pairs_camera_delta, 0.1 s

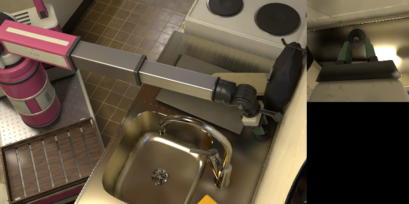R 400 93 1490, 47 61 64, -38 79 -48, 35. Camera 2163, -6 -53 -85

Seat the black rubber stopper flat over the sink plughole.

position x=+15 y=+13 z=+16 rotation rx=+0.0 ry=+0.0 rz=+0.0 grip=-3
